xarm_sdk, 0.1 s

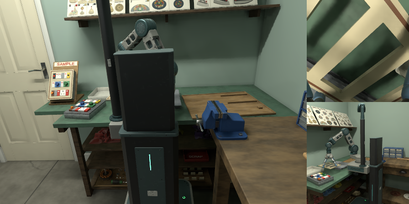R 395 236 94, 0 -1 -100, 100 -9 0, 160, tips 0 -122 139, 103 0 152, 0 122 139, -103 0 152. Base. Camera -894 -99 539, 92 10 -37, 8 -100 -6
arm.set_servo_cartesian([394.9, 236.4, 93.5, -179.9, 0.7, 84.9])
arm.set_gripper_position(850)
arm.move_thumb(0.0, -121.6, 139.3)
arm.move_index(103.0, 0.0, 152.1)
arm.move_middle(0.0, 121.9, 139.0)
arm.move_ring(-102.6, 0.0, 152.4)
base.move(0.0, 0.0, 0.0)

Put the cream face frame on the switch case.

arm.set_servo_cartesian([377.1, 297.1, 94.4, -179.9, 0.7, 84.4])
arm.move_thumb(0.0, -121.3, 139.4)
arm.move_index(87.5, 0.0, 158.9)
arm.move_middle(0.0, 121.8, 139.1)
arm.move_ring(-87.1, 0.0, 159.1)
